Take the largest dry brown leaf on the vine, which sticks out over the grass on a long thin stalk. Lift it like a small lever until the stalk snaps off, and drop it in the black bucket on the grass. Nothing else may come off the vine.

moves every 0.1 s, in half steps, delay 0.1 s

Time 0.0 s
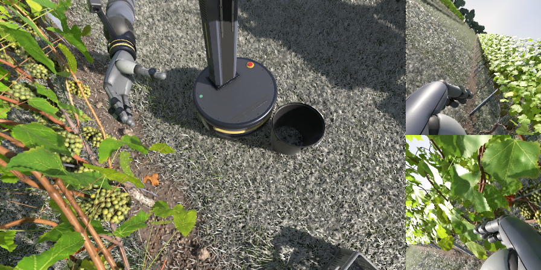C566 R458584311579502439439508421096t515488623i521606624m504606625r487607622l472604602e425591438 L602561335454513412412503547096t515512623i521394624m504394625r487393622l472396602e610615444

hold
Rm500498500
Ri498500500m500481499r500489501l500498501
Ri496500500m500456485r500458494l502476507
Ri495500500m502444462r502436467l506446496
Rm502458456r503448447l507439468
Ri498500500m502482468r502476456l504462454
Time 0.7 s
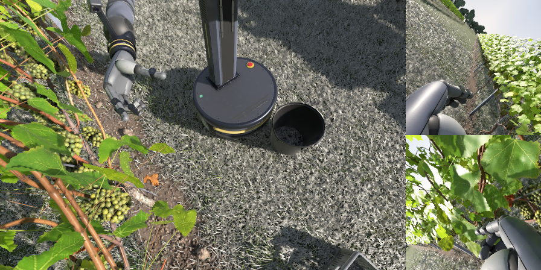C566 R458584311579502439439508421076t515488623i517605624m505553600r488551604l476564606e425591438 L602561335454513412412503547096t515512623i521394624m504394625r487393622l472396602e610615444

Rl502488463
Rm500499494l500500483
Rt500501500i500499500m500500496r500501495l501500494
R498502500t500509501i500491501
R496504497t500513501i500488501m500500498
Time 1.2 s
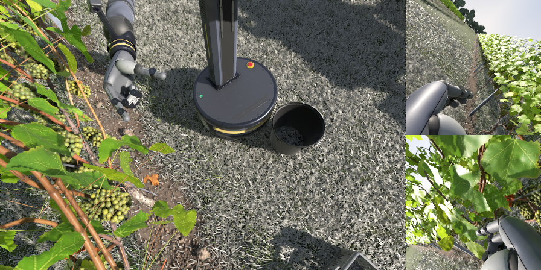C566 R458584311579502439439508421070t515489623i516604624m506544575r490540568l479539560e425591438 L602561335454513412412503547096t515512623i521394624m504394625r487393622l472396602e610615444

R496504497t500515501i500485501
Rt500513500i500486500
Rt500513500i500487500
Rt500503500i500498500
Rt500515499i500487499m500500499r500500498l500500499
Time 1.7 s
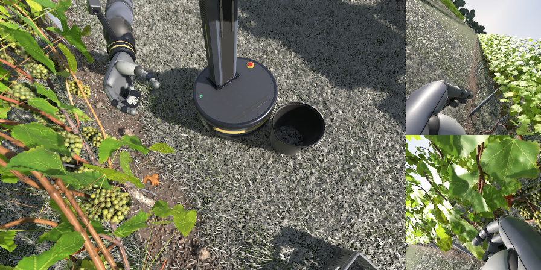C566 R458584311579502439439508421038t515510624i516582625m506544574r490540566l479539559e424590438 L602561335454513412412503547096t515512623i521394624m504394625r487393622l472396602e610615444

R500502500t500504500i500495500m501500500r500500499l500501500 L500502500
R500512500r501500500l500500501e500512500 L500512500e500512500
R500526500t500507499i500492499r500500501l501500500e500528500 L500526500e500528500
R500540500t500501500i500501500l500500501e500538500 L500542500e500540502
R500552500m499500500e496536499 L500552500e497546508
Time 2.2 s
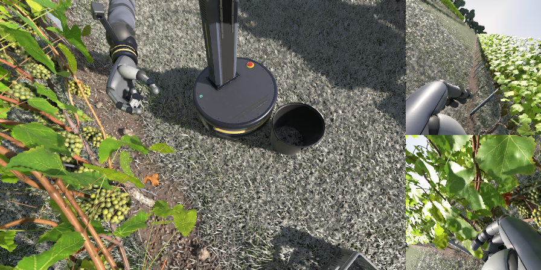C566 R458588311579502439439508421024t515519624i516572625m507544574r490540566l479539559e424593438 L602565335454513412412503547096t515512623i521394624m504394625r487393622l472396602e610618444

R500552500e494536499 L500552500e497546506
R500546500t500498500e496540499 L500546500e498544502
R500540500l500500499e500544500 L500540500e500542498
R500540500e502544500 L500540500e500542498
R500542500e502542500 L500540500e500542500
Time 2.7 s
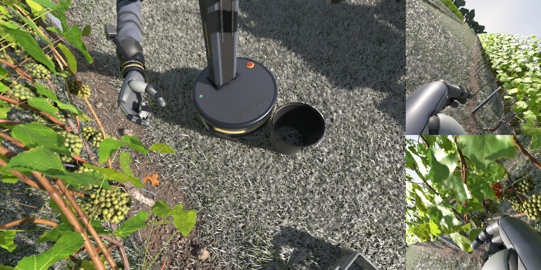C566 R458601310579502439439508421029t515517624i516577625m506543574r490540566l478539560e423603438 L602578335454513412412503547096t515512623i521394624m504394625r487393622l472396602e610630445

R500540500e500540500 L500538500e500540500
R500536500e502540500 L500536500e502538498
R500528502e506546501 L500528500e505536491
Re506534501 Le505522491
R500502500
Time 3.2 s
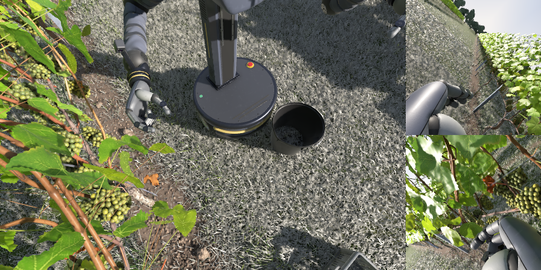C566 R458610311579502439439508421029t515516624i516577625m506543574r490540566l478539559e423615438 L602587335454513412412503547096t515512623i521394624m504394625r487393622l472396602e610640444

hold
hold
hold
hold
R492510497503502496500
R476532486508508487500e505512495
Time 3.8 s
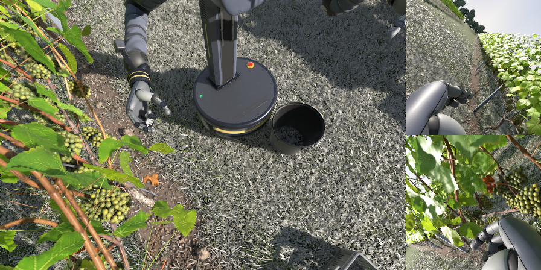C566 R458610310579502439439508421029t515516624i516577625m506543574r490540566l478539559e424616438 L602587335454513412412503547096t515512623i521394624m504394625r487393622l472396602e610641443

R454564473516516474500e514526488
R437598464524522463500e521536481 L500500500
R430622465527524456500e528542478
R436632470527526454500e530546476
R451626478527524458500e532542479
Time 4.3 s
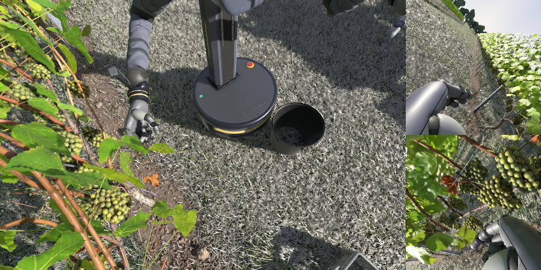C566 R445629303569493428434536434029t515516624i516577625m506543574r490540566l478539559e427623434 L602587335454513412412503547096t515512623i521394624m504394625r487393622l472396602e610641443

R468602487521520467500e529534482
R483562495513512482500
R492526499507506493500
R498504500502502498500
hold
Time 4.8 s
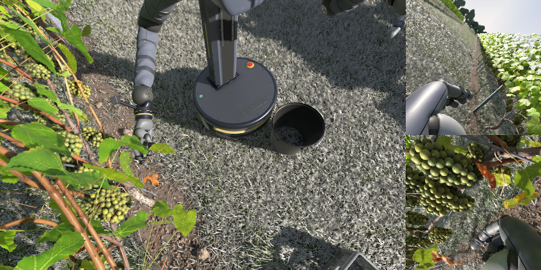C566 R436651299555489417438562451029t515516624i516577625m506543574r490540566l478539559e432630430 L602587335454513412412503547096t515512623i521394624m504394625r487393622l472396602e610641444

hold
R500498484t500504500i500497500
R505496468t500505500i500491500
R511494457i500496500
R513492453t500504500i500496500
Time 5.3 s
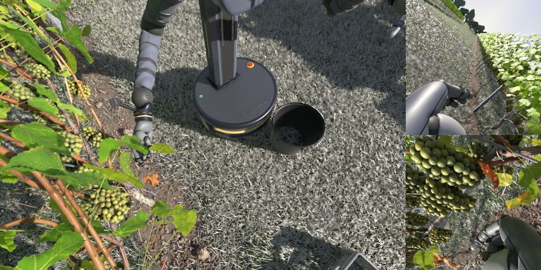C566 R437651296555489417438562451025t515519624i516574625m506543574r490540566l478539559e434633427 L602587335454513412412503547096t515512623i521394624m504394625r487393622l472396602e610641444

R517492452t500503500i499497500
R521494457t499503500
R520496463t500503500
R519496468t500503500i500497500r500500499
R516496476i500499500r500499500
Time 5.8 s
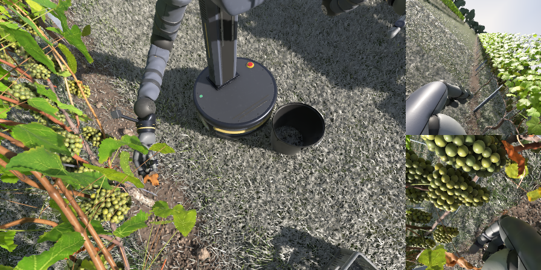C566 R441649284555489417438561451017t515524624i515569625m506543574r490540566l478539559e442641416 L602587335454513412412503547096t515512623i521394624m504394625r487393622l472396602e610641444

R511498481t500503499i500496499r500500499
R506498489t500499500i500499500r500500501
Rt500500501i500501500
Rt500499501
Ri500501500
